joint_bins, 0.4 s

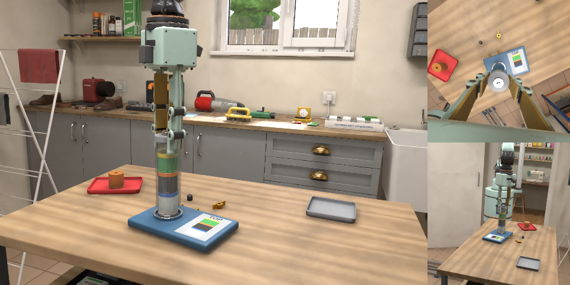R joints 15 35 111 0 34 -38, 714 -189 1053, 0 0 -100, 38 -92 0, 57. Torso joints 220. Base. Camera 689 -975 1220, 16 96 -21, 99 -16 3

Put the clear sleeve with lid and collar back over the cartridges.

128 133 130 128 122 128 75 128 128 128 128
